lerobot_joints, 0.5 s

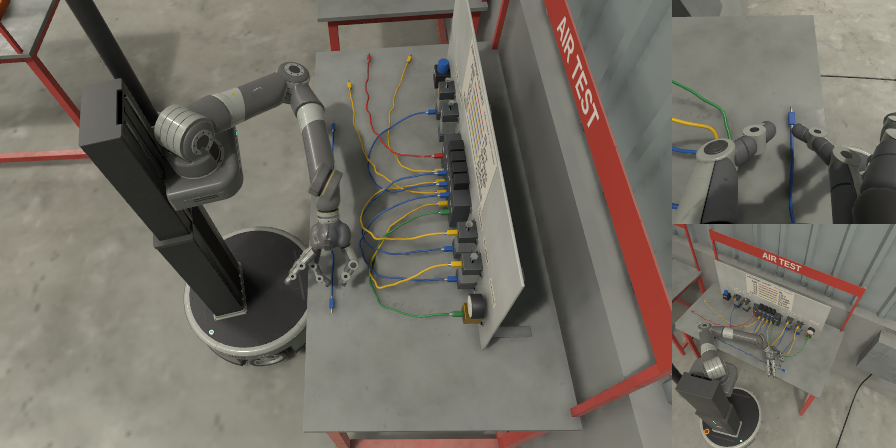R joints -42 107 -79 133 86 62 89, 351 -356 84, -12 -65 -75, -97 24 -5, 20, tips 0 -23 176, 30 125 157, 0 21 178, -30 125 157. Torso joints 866. Base. Camera 343 -923 1368, 3 50 -87, 97 -21 -8
{"j1.pos": -42.2, "j2.pos": 107.2, "j3.pos": -78.8, "j4.pos": 132.8, "j5.pos": 86.0, "j6.pos": 61.9, "j7.pos": 89.1, "grip.pos": 13, "thumb_x.pos": 0.0, "thumb_y.pos": -23.1, "thumb_z.pos": 175.5, "index_x.pos": 30.3, "index_y.pos": 124.8, "index_z.pos": 156.8, "middle_x.pos": 0.0, "middle_y.pos": 20.7, "middle_z.pos": 177.9, "ring_x.pos": -30.3, "ring_y.pos": 125.0, "ring_z.pos": 156.6, "t1.pos": 865.8, "forward.pos": 0.0, "left.pos": 0.0, "turn_left.pos": 0.0}

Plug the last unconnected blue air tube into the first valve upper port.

{"j1.pos": -42.6, "j2.pos": 105.8, "j3.pos": -75.4, "j4.pos": 132.3, "j5.pos": 85.3, "j6.pos": 59.0, "j7.pos": 90.3, "grip.pos": 13, "thumb_x.pos": 0.0, "thumb_y.pos": -23.2, "thumb_z.pos": 175.5, "index_x.pos": 30.3, "index_y.pos": 124.8, "index_z.pos": 156.7, "middle_x.pos": 0.0, "middle_y.pos": 20.5, "middle_z.pos": 178.4, "ring_x.pos": -30.3, "ring_y.pos": 124.9, "ring_z.pos": 156.7, "t1.pos": 865.8, "forward.pos": 0.2, "left.pos": 0.0, "turn_left.pos": 0.0}
